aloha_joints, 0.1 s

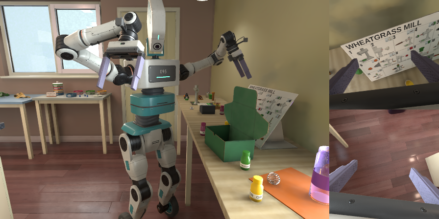R joints 147 63 -118 109 -89 110 -85, 424 -430 345, 25 -42 -87, -87 -50 0, 128. L joints 143 69 -109 113 88 -108 80, 427 428 346, 35 34 -87, 70 -71 0, 128. Torso joints 383. Base. Camera 1063 -727 420, -76 61 -23, 63 78 0
[2.491, 1.211, -1.904, 1.964, 1.538, -1.891, 1.390, 1.00, 2.566, 1.097, -2.060, 1.905, -1.560, 1.913, -1.483, 1.00, 0.383, 0.000, 0.000, 0.000]

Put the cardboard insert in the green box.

[2.488, 1.255, -1.905, 1.992, 1.523, -1.884, 1.379, 1.00, 2.568, 1.097, -2.058, 1.907, -1.559, 1.915, -1.481, 1.00, 0.383, 0.000, 0.000, 0.000]
